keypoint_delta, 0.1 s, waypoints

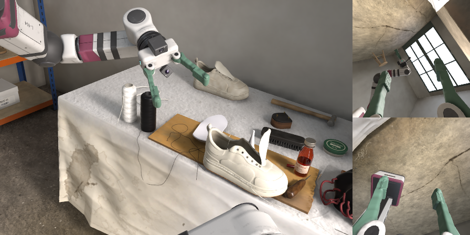R 115 501 189, 0 100 0, 13 0 -99, 100. L 27 309 629, 50 39 -77, 87 -29 41, 100. Camera 1262, 3 52 86, 100 -6 0

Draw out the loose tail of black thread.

R500500500500500500500500500 L504508502474542487466574561
